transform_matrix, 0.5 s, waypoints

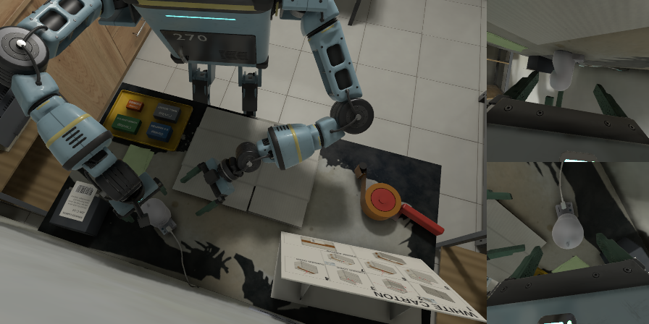R 556 -133 891, -1 -1 -100, 75 -66 0, 104. L 503 -22 835, 50 -76 -41, 84 55 1, 106. Base. Camera 760 174 1727, -39 -6 -92, -10 100 -2
right matrix: 0.664 0.748 -0.011 0.556 0.748 -0.664 -0.012 -0.133 -0.017 0.000 -1.000 0.891; gripper: 0.104
left matrix: -0.218 0.838 0.500 0.503 0.348 0.546 -0.762 -0.022 -0.912 0.008 -0.411 0.835; gripper: 0.106
base: 0.000 0.000 0.000

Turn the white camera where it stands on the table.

right matrix: 0.693 0.721 -0.010 0.561 0.721 -0.693 -0.009 -0.130 -0.013 -0.001 -1.000 0.829; gripper: 0.098
